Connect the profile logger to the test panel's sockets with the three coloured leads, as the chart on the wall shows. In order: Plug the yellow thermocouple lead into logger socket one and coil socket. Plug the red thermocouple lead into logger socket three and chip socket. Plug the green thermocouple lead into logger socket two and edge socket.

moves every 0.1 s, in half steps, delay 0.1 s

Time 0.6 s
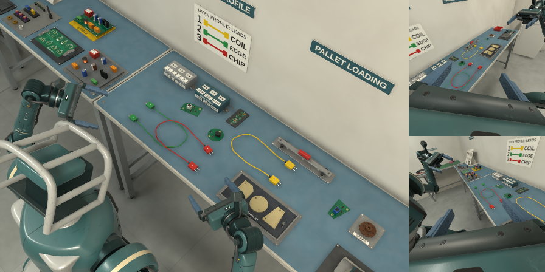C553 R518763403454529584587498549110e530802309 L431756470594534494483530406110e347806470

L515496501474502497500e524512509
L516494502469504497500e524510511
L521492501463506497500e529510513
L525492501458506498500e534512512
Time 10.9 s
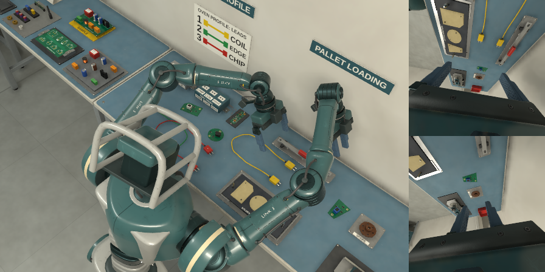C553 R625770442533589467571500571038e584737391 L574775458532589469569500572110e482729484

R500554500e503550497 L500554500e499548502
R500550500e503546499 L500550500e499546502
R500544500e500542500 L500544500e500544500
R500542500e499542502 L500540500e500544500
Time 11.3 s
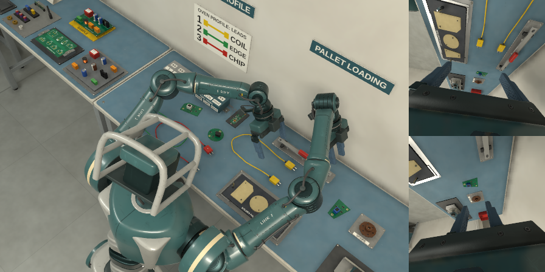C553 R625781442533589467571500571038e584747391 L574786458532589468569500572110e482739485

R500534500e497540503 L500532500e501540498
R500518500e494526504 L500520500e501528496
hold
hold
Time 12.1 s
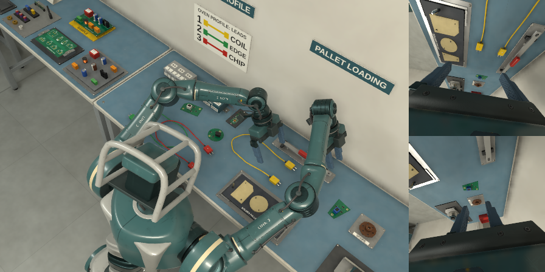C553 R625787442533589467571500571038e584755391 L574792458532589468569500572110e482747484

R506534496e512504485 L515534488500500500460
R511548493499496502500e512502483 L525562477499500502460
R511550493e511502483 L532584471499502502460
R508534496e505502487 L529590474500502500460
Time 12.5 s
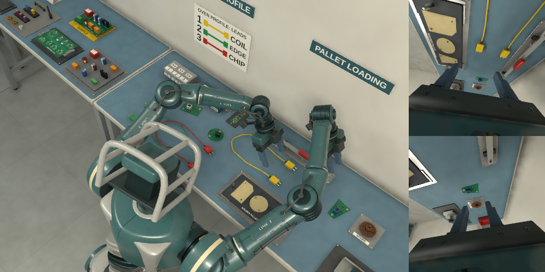C553 R627794441533589468569500572038e585756389 L577801454532589468570501572075e485750484

R503516499500498500500 L521582484500500500467
L509564493
L503544497
L501526498
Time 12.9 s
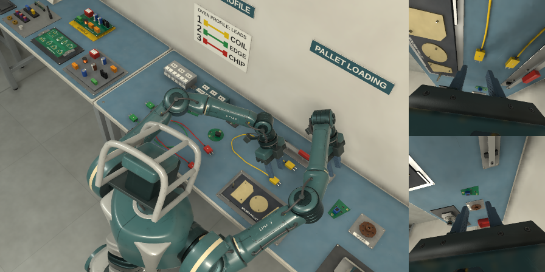C553 R627797441533589468568501573038e586756388 L581816451531589468570501572039e491757483

hold
hold
hold
hold
L500510500
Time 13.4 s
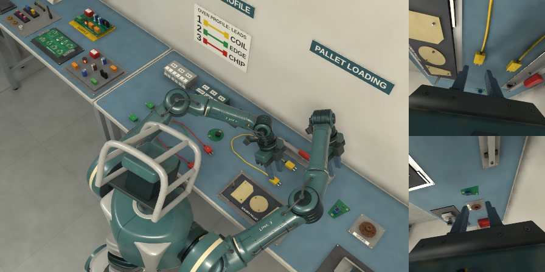C553 R627797441533589468568500573038e586756388 L581818451531589468570501572038e491759483

L500522500501502498500
L500534500
L500538500
L500538500
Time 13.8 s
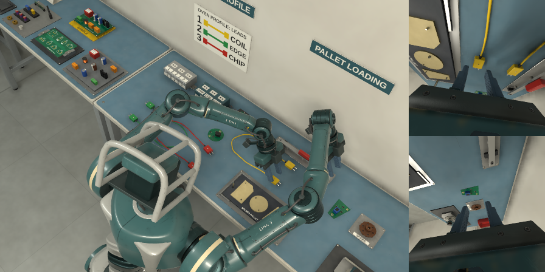C553 R627797441533589468568500573038e586756388 L581823451532589468570500571038e492760484

L500534500
L500524500
L500514500
hold
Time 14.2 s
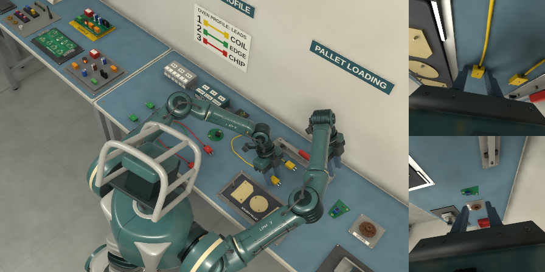C553 R627797441533589468568500573038e586756388 L581829451532589468570500571038e493764484

hold
L500504500502500501462
hold
hold
R502500501
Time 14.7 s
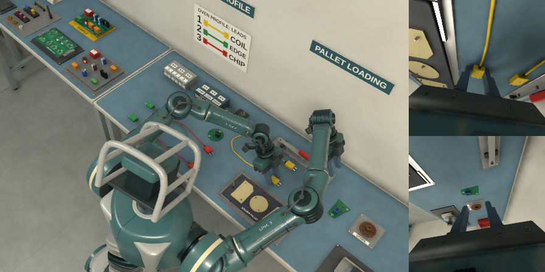C553 R627797441533589468568500573038e586756388 L581829451532589468570500571024e493764484

hold
hold
hold
L500492506
L494476511
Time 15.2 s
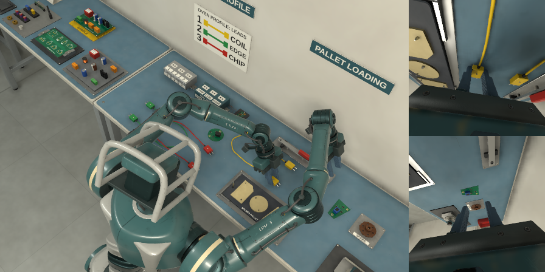C553 R627797441533589468568500573038e586756388 L581829451532590468571500571023e493764484

L483454517
R497500501 L472440524
R491504507 L460438539
R481510518e489492513 L448442549
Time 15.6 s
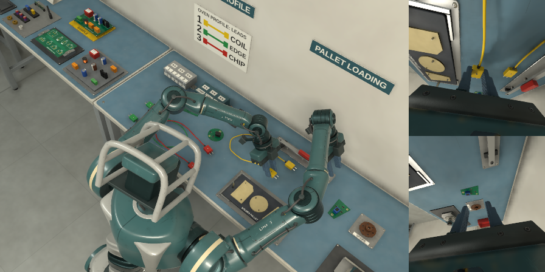C553 R627797441533589468568500573038e586756388 L577820455532590469570500571023e488759486

R465516532e483492524 L441444557
R455520541 L438446558
R449524545 L436448560
R449524547 L436450560
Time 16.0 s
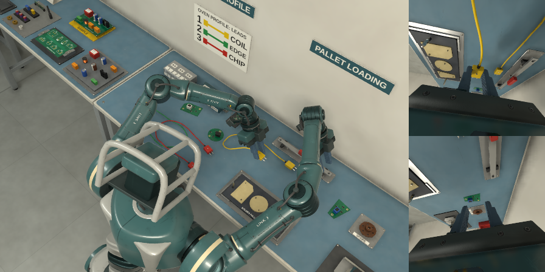C553 R619801448533589468568501573038e583755392 L565808467532589469570500571023e475753493

R449524547 L438448560
R449524547 L441450557
R449524547 L452460544
R449524547503500499500 L466472530
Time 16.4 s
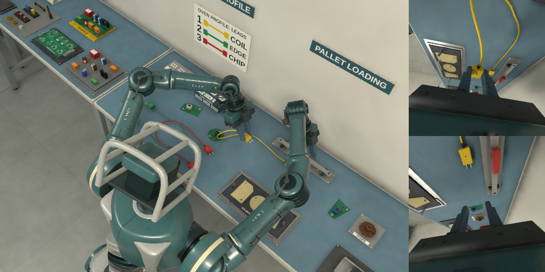C553 R607806459533589468569501573038e577759403 L551797480532589469570500571023e459750499

R452526544 L484486515
R458528538
R471540528 L500500500
R486546516
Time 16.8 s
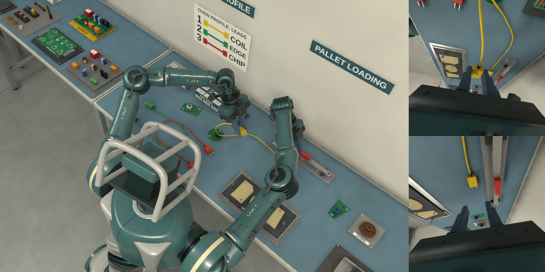C553 R599812467534589468569500573038e572763410 L549795482532589469570500571023e457749499

R495542507
R499530502
R498518499
hold
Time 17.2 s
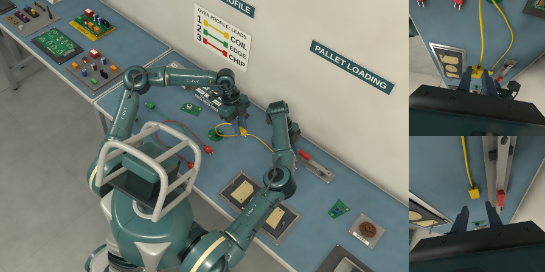C553 R598819468534589468569500573038e572766411 L549795482532589469570500571023e457749499

R500500500
hold
R500500500500500500497
R501510498
R501522498
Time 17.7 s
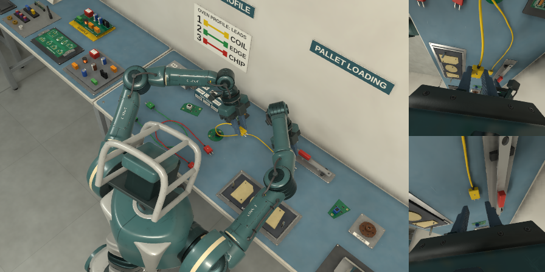C553 R598820468534589469569500573035e573766411 L549795482532589469570500571023e457749499

R503534497
R501542496498502499500
R501544496
R500538500
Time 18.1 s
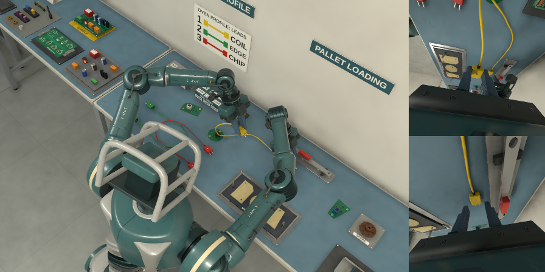C553 R598826467533589468569500572035e573769411 L549795482532589469570500571023e457749499

R500526500
R500514500
R500510500
hold
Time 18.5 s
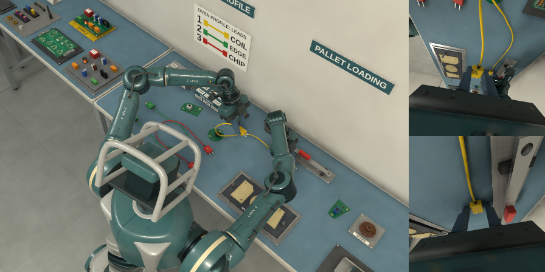C553 R598831467534588467569500572035e574772411 L549795482532589469570500571023e457749499

R500510500502500501465
hold
hold
hold
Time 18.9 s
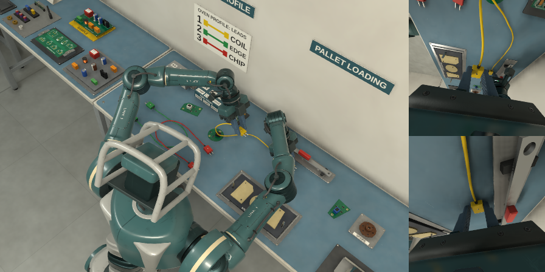C553 R597831467533588467569500572025e574772411 L548795482532589469570500571023e457749499

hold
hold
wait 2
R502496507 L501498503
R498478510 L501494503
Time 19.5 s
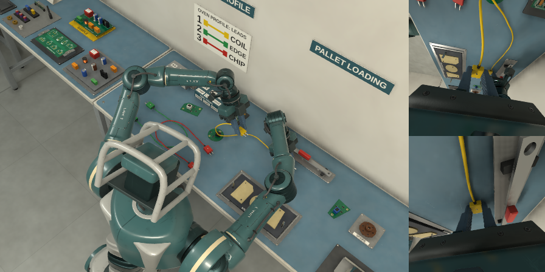C553 R597831467533588467570501572023e574772411 L548795482532589469570500571023e457749499

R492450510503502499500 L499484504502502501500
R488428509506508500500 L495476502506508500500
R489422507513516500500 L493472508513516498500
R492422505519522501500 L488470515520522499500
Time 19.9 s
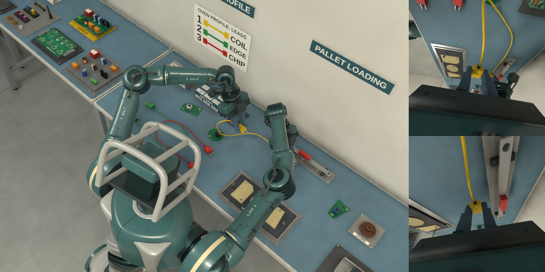C553 R596818469532590470573497568023e572765411 L548790483530591471574496567023e457747498

R492424504522526499500 L485466518522526499500
R494424504524528498500 L483464517523528500500
R494424504524528498500 L484466515523528500500
R492424504524528498500 L485466518524528498500
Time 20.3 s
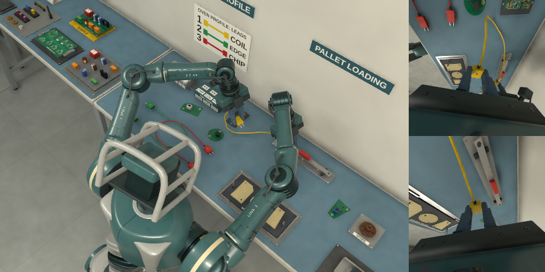C553 R595804470528593478584487553023e572759408 L545784486527594479585487552023e457745497

R492424504523528500500 L485466518524528498500
R494424504525528501500 L485466518524528498500
R494424504526528499500 L485464518523528500500
R494424504524528498500 L483464517523528500500
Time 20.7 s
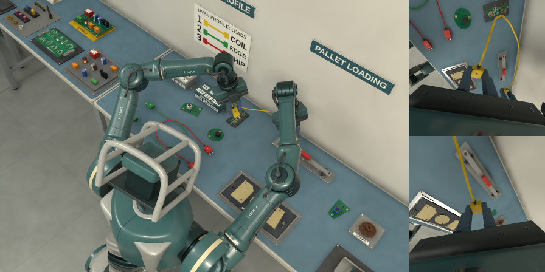C553 R594787471525596489593479532023e571752405 L542777490525596491593479530023e455741495

R492424504524526498500 L483464517526526499500
R492428504523526500500 L483468517524526498500
R495442502520522499500 L488474515518522498500
R497460503513516498500 L492482510513516500500
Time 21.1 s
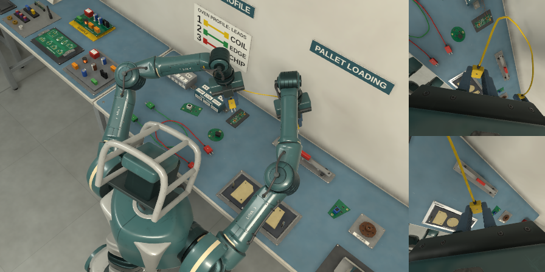C553 R592772472525597501596475509023e569745402 L538770494525597503596474508023e453738493

R499478502 L496490505
R500492500502502501500
hold
L500500500500500500500
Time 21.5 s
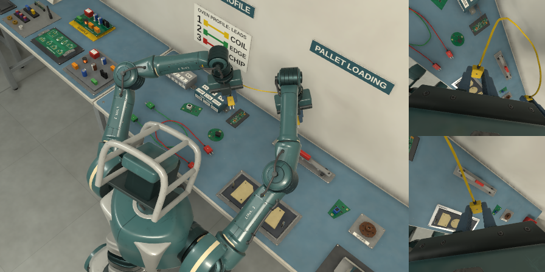C553 R592768472526597504597474503023e567743402 L538768495525597505597475502023e452737492

L500500500
hold
B500501500
B501504502
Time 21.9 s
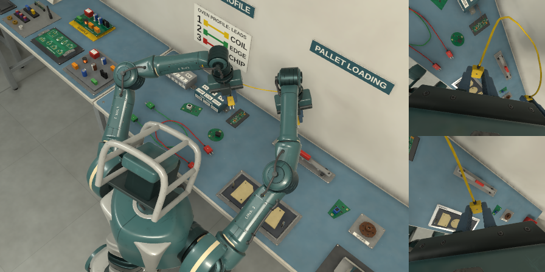C553 R592768472526597504597474503023e568743402 L538768495525597505597475502023e452737492

B502510504
B504516507
B505521509
R499500502 B506526512
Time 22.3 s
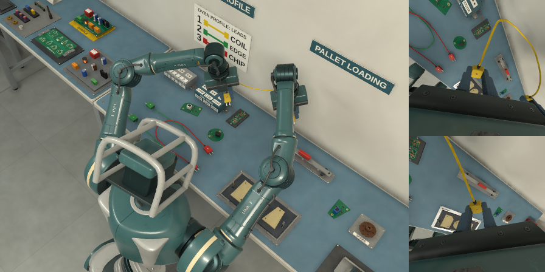C553 R587768479525597504597474505023e564743408 L532768501525597506597475504023e447737497

B507530514
B508533515
B509536516
B510537516
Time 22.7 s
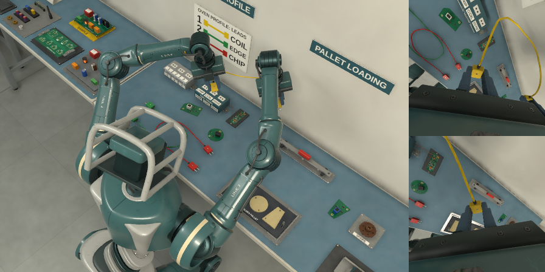C553 R577768494525597505596474509023e557743420 L521768513525597507596475507023e438737504

B510538517
B509537517
L500500500 B508536516
B508533515
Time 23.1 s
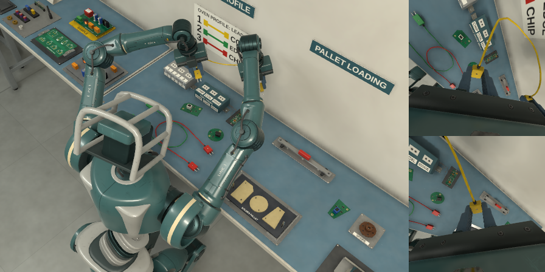C553 R560768514525597506596474514023e544743442 L504768531525597508596474513023e420737519

B508530513
B507526512
B505522510
B504517507
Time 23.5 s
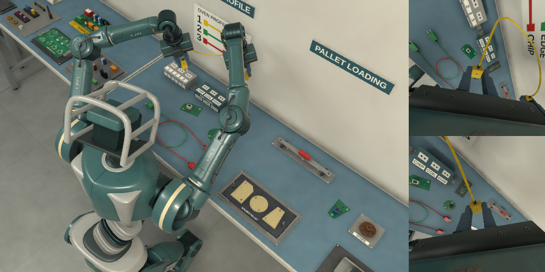C553 R550768526525597507595474517023e537743452 L493768541524597509595475516023e411737525

B503511505
hold
hold
hold
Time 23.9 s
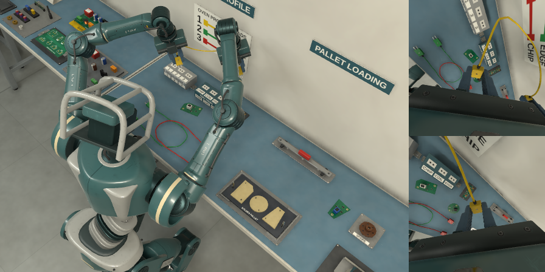C553 R546768531525597507595474518023e533743457 L489768545524597509595474517023e405737529

hold
hold
hold
hold
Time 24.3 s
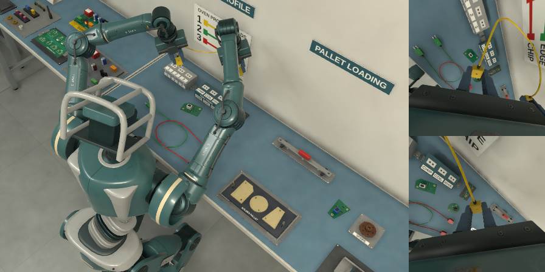C553 R547768530525597507595474518023e533743457 L489768544524597509595475517023e406737529

hold
hold
R496500505504506501500 L498500512504506501500
R489502513510512502500 L495500526510512502500
R482504521516518502500 L492502544516518502500
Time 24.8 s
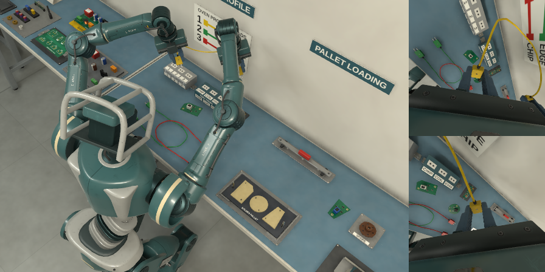C553 R546768532524597509596474513023e533743457 L489768547524596511596475512023e406738529

R476504525521524501500 L492502557521524501500
R475504529525526503500 L492500563523526502500
R472504530524526504500 L491500565525528503500
R475502529524528504500 L489500564525528503500
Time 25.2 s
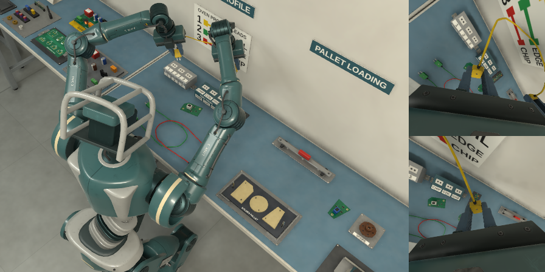C553 R541769537526595519597475494023e534743457 L488768558526595520597475493023e405739530

R474504531525528503500 L490500562523528502500
R474504531525526503500 L492500563523528502500
R475504529525526503500 L492500563525528503500
R475502529525528503500 L492500563525528503500
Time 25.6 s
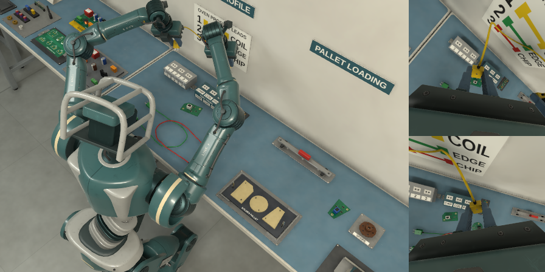C553 R536770543528592529594480471023e533743457 L486768571529591530593480470023e402742532

R475502529525528503500 L492500563525526503500
R475502529524528504500 L492500563523526502500
R475502527524528504500 L492500563523528502500
R475502527525526503500 L493498561525528503500
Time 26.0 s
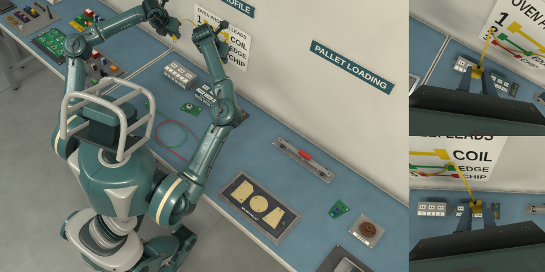C553 R530770549533586538586489450023e531743458 L484768584535585539585489449023e400745534

R475502527523526502500 L491500559523526502500
R479502522518522502500 L493500549519522501500
R486500516514516503500 L494500534513516500500
L498498518508508501500
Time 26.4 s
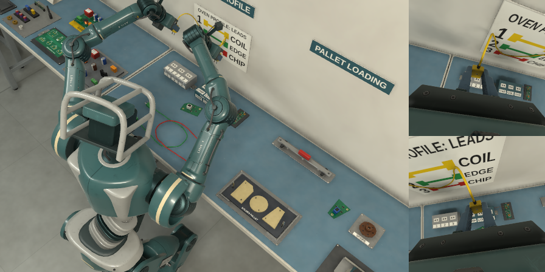C553 R525771554539581544575500434023e527742461 L482769596542579545574499433023e398750537

R499500502503502499500
hold
hold
hold
hold
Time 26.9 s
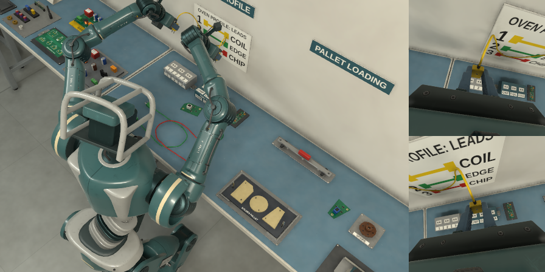C553 R525771555540580545574500433023e526742461 L482768597542578546574500432023e398750537

L501500498
hold
L501500498
hold
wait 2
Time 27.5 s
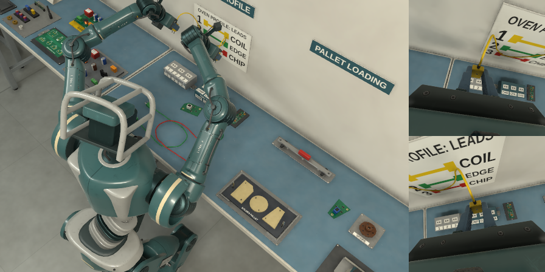C553 R525771555540580545574500433023e526742461 L483768596542578546574500432023e398750537

R500516500503500497500 L498514499503500497500
R500536500509500493500 L498534499510500491500
R498560499516500485500 L494560498516500485500e438526505
R496576499522500480500 L493578495522500480500
